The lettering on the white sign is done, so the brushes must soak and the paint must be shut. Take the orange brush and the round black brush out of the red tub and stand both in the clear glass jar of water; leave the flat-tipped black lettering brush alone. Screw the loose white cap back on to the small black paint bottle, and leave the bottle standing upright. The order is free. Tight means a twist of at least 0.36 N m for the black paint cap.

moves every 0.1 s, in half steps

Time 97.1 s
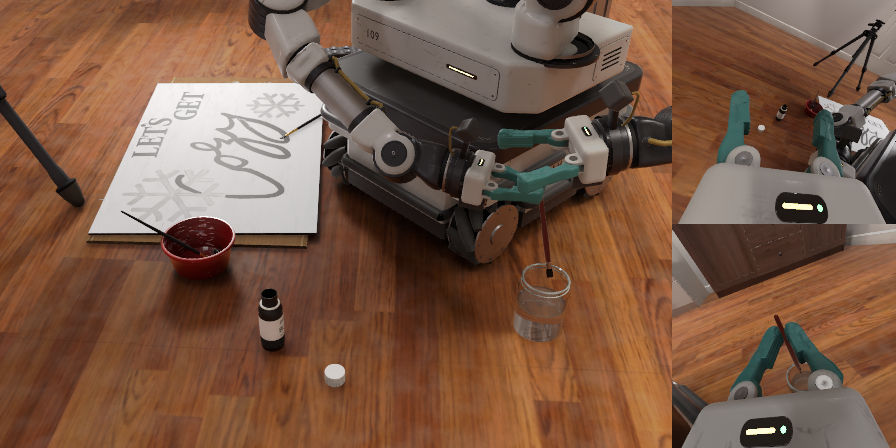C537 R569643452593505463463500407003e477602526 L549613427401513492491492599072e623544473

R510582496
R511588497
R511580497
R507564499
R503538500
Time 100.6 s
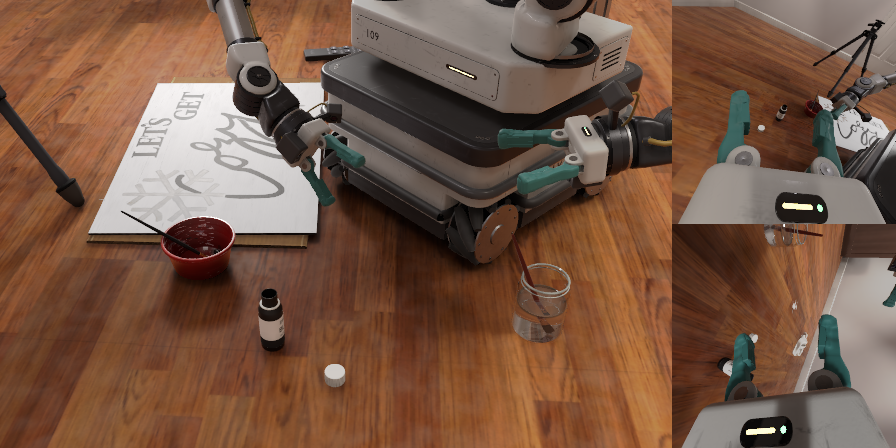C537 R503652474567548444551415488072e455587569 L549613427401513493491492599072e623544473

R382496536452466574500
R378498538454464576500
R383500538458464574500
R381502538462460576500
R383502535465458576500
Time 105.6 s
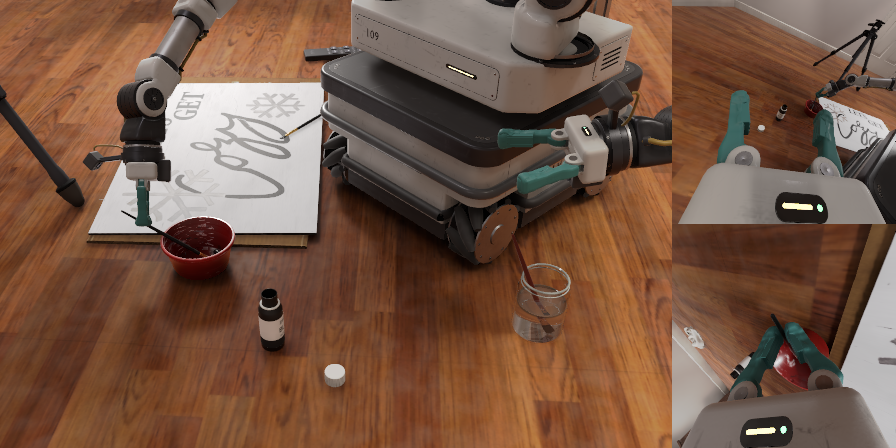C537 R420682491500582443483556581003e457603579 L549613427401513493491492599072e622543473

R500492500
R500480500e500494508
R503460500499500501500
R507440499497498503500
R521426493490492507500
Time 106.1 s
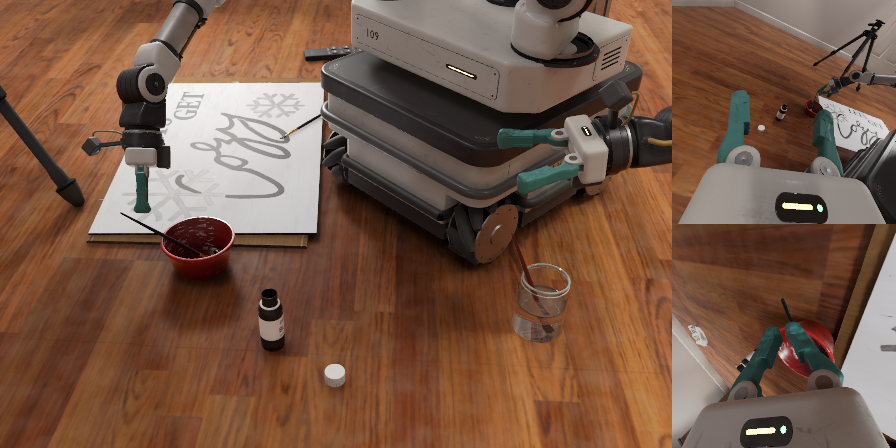C537 R421674491499582442481556580003e456599582 L549613427401513493491492599072e622543473

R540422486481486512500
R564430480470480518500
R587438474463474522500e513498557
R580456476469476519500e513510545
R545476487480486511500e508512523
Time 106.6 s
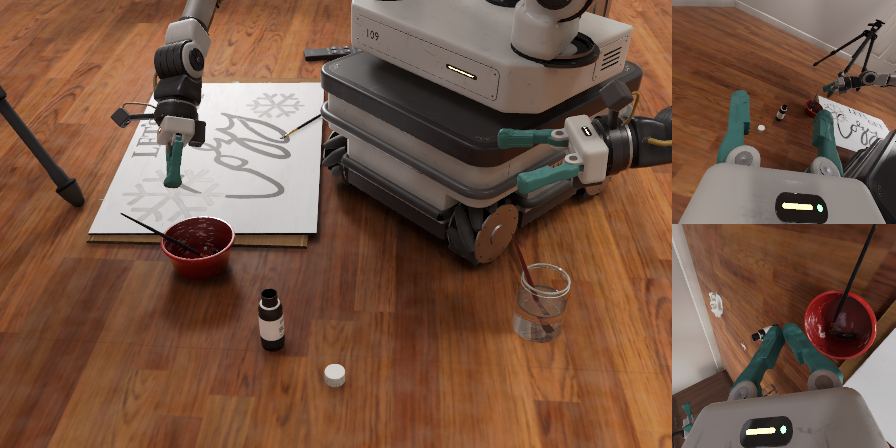C537 R437659486499566425459568561000e458594593 L549613427401513493491492599072e622544473

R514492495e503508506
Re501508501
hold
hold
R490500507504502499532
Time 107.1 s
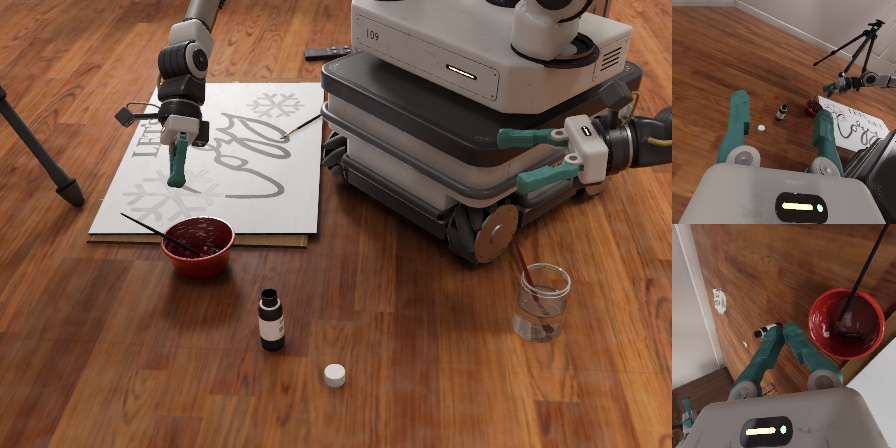C537 R437659486499565424459569559000e458595594 L549613427401513493491492599072e622544473

R479500515509504494500
R459502526517508489500
R444504537524512485500
R436504543526514483500
R436504543526514483500
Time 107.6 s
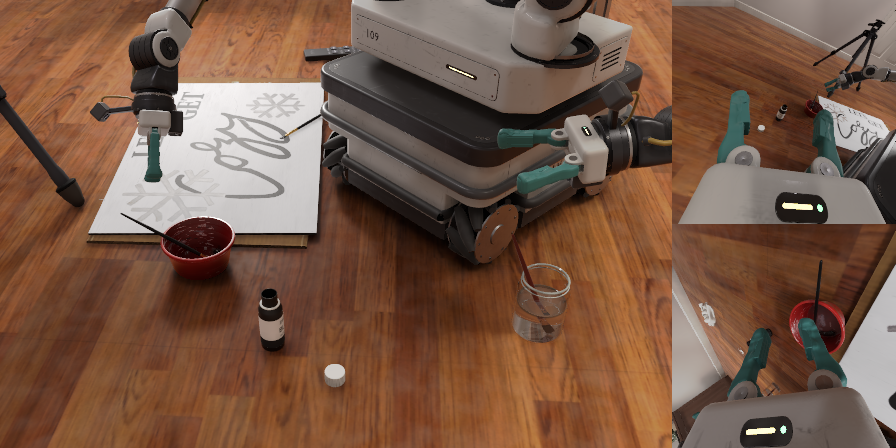C537 R425661494501577436472562573032e458592593 L549613427401513492491492599072e622544473

R449504533521510488500
R466500522514508492500
R483498511507504496500
R493498504504502499500
hold
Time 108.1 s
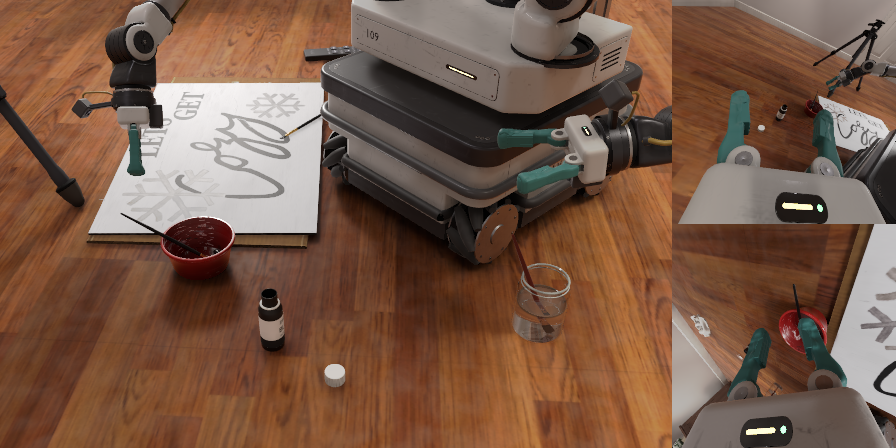C537 R419661498503582443479556580032e457591590 L549613427401513492491492599072e622544473

hold
R501512499
R502528493
R502554487
R502570484e502550473
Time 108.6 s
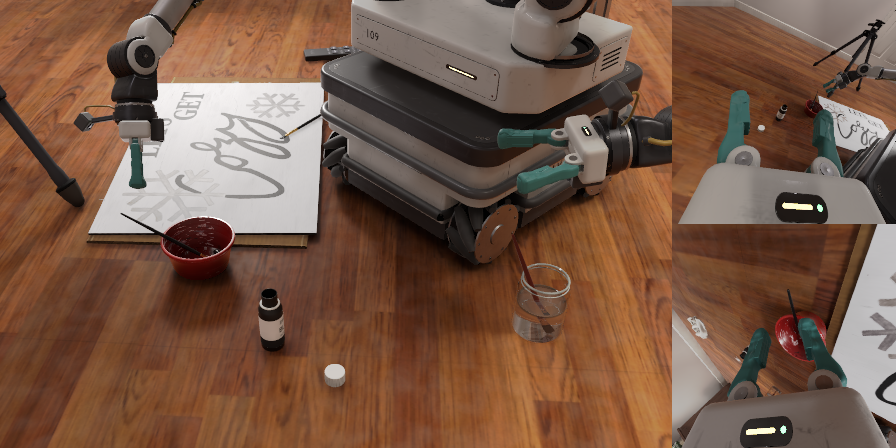C537 R419668496503582444479556580032e456594587 L549613427401513492491492599072e622544473

R502576479
R502566476
R500552475
R502540476
R502524482
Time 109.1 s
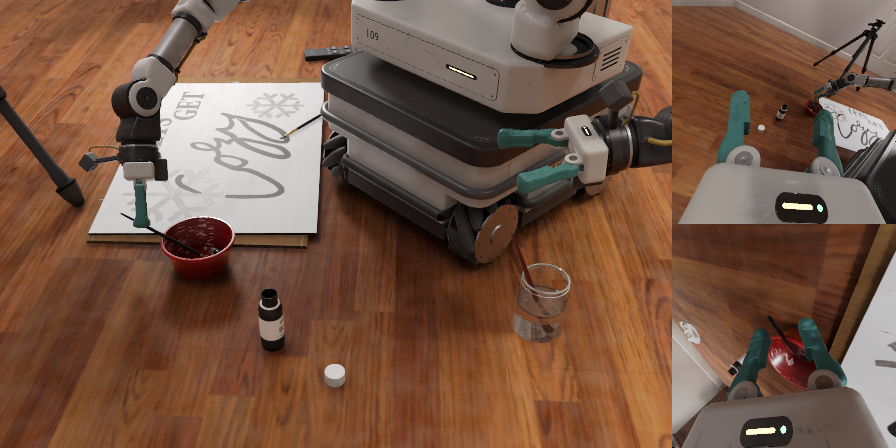C537 R419683491503582443479556580032e457605579 L549613427401513492491492599072e622543473

R502512490
hold
hold
hold
hold
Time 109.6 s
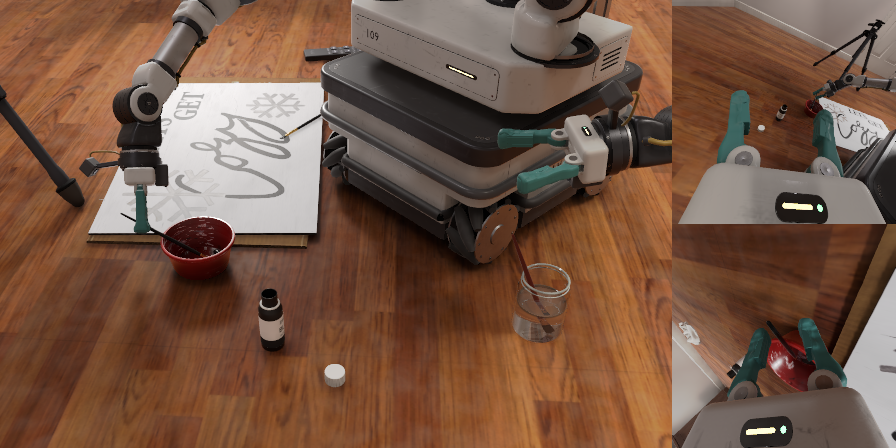C537 R419684490503582443479556580032e458606577 L549613427401513493491492599072e622544473

R500498500500500500468
hold
hold
hold
hold
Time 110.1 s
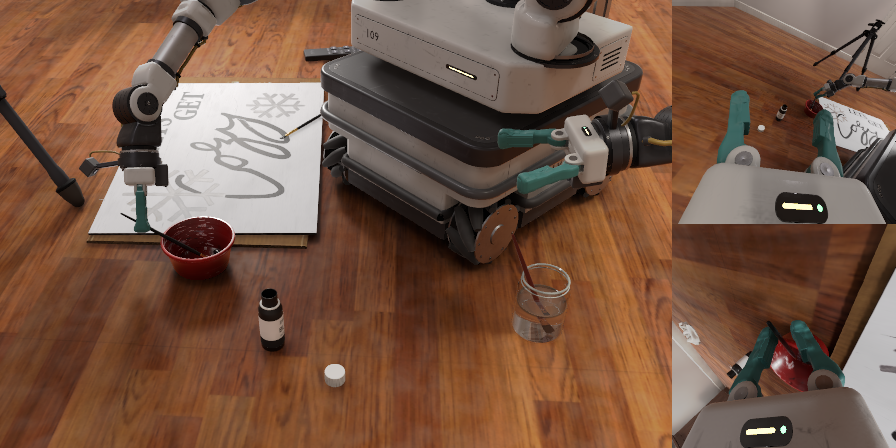C537 R419684490503582444479556580004e458606577 L549613427401513493491492599072e622544473

hold
hold
hold
hold
hold
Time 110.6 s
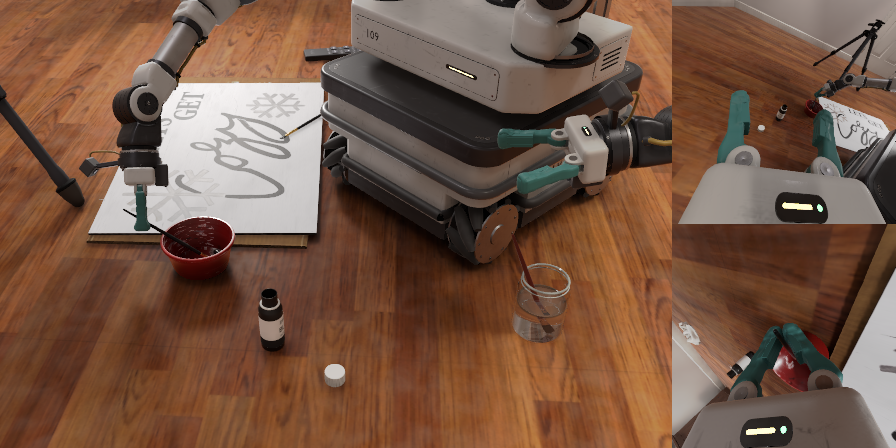C537 R419684490503582444479556580000e458606577 L549613427401513493491492599072e622544473

hold
hold
R500500500499500501526
hold
R500498500500500500500
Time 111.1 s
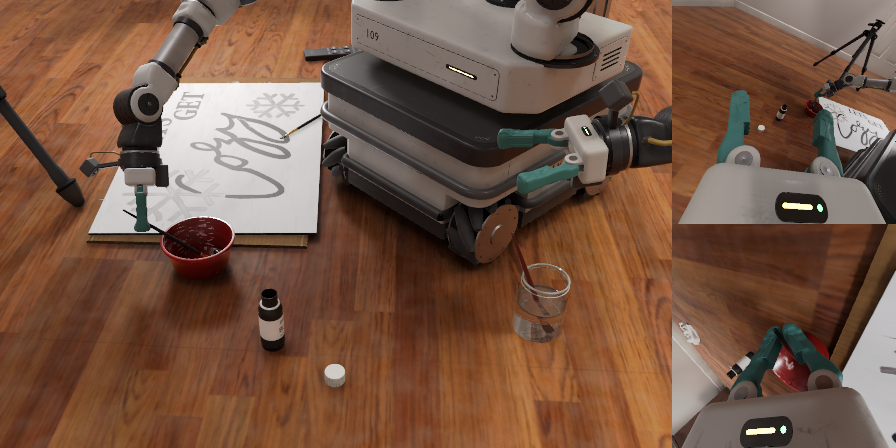C537 R419684490502582443479556580000e458606577 L549613427401513493491492599072e622544473

hold
hold
hold
hold
hold
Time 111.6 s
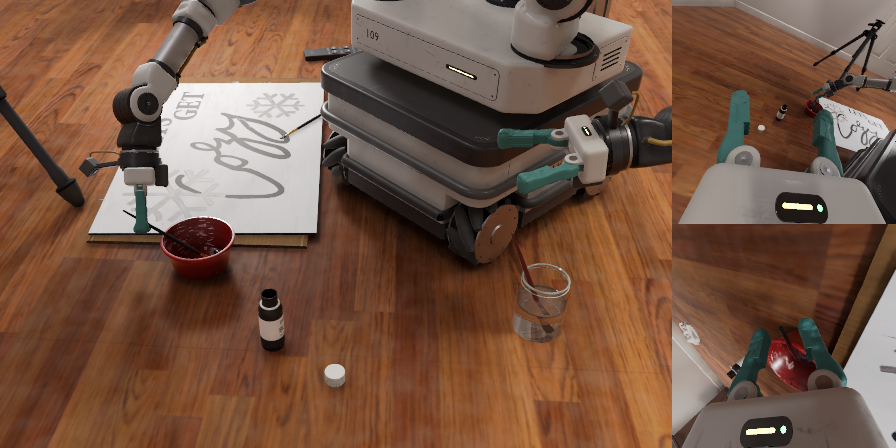C537 R419684490502582443479556580032e458606577 L549613427401513493491492599072e622544473

hold
hold
hold
hold
R501498501500502500500
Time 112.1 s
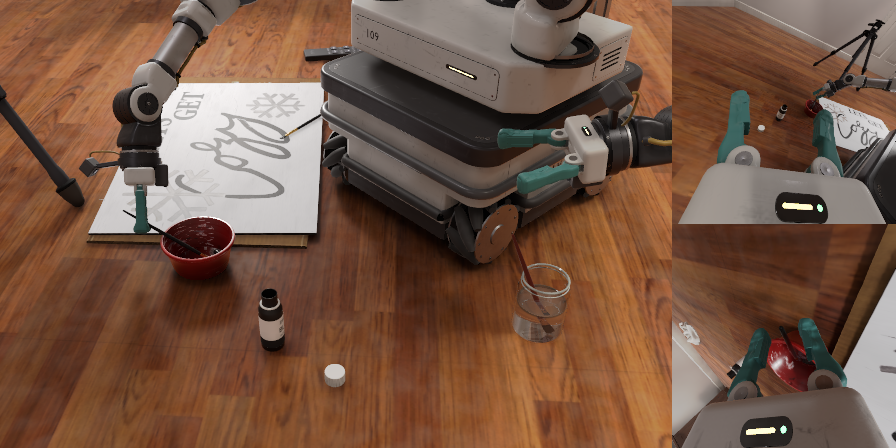C537 R419684490502582443479556580032e458606577 L549613427401513493491492599072e622544473

R501498504500504500500
R501498507500506500500
R503496509500506500500
R503496509500506500500
R501496507500506500500
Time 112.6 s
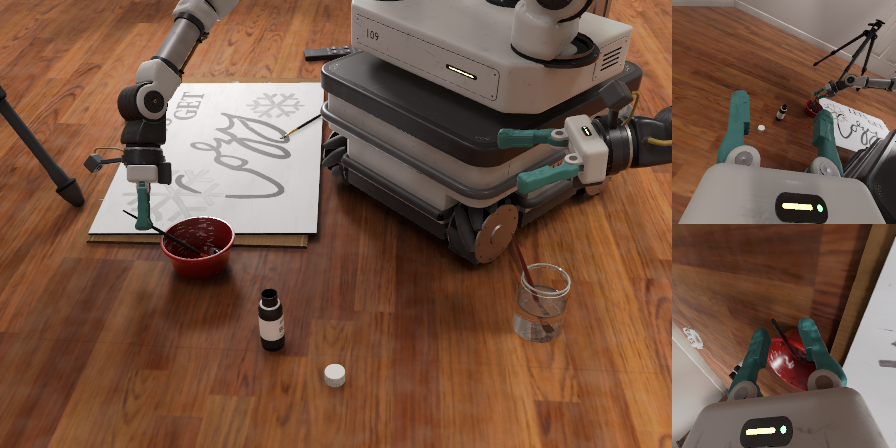C537 R420683492500582443483556581032e457604579 L549613427401513493491492599072e622544473

hold
R500498500
hold
R500498500500500500468
hold
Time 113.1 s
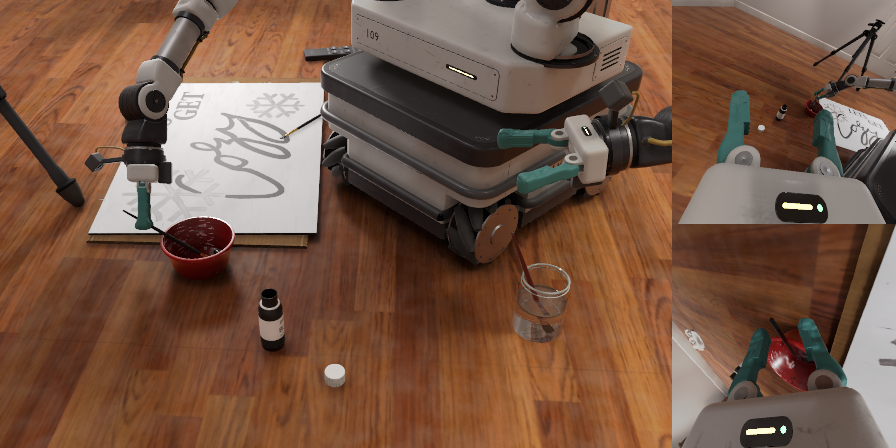C537 R420683492499583444484556582032e457603579 L549613427401513493491492599072e622544473

R500498500
hold
hold
hold
hold
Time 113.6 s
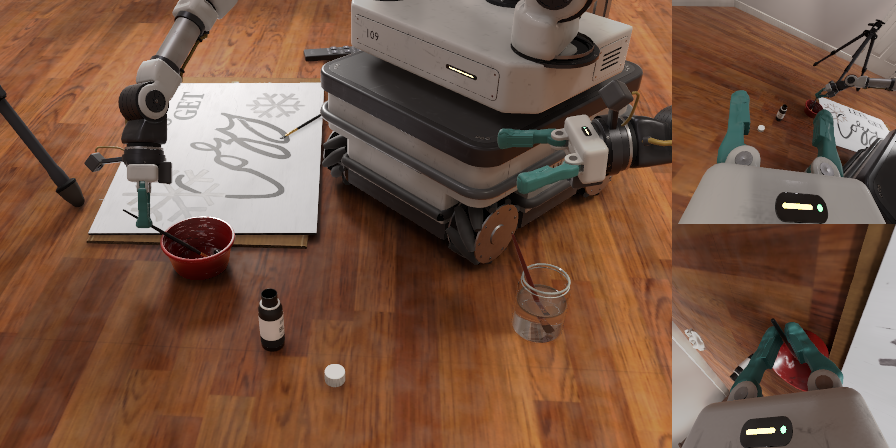C537 R420683492499583444484556582003e457603579 L549613427401513493491492599072e622544473

hold
hold
hold
R500490500
R500480500
